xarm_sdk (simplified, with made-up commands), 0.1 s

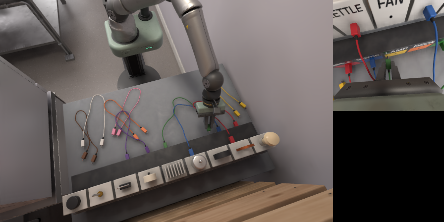R 717 249 72, 53 -8 -85, -15 -99 0, 13. Camera 873 6 804, -35 10 -93, 29 96 0
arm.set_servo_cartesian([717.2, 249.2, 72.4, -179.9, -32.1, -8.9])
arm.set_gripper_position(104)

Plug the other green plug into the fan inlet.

arm.set_servo_cartesian([726.0, 237.0, 114.1, -179.9, -32.1, -5.5])
arm.set_gripper_position(3)
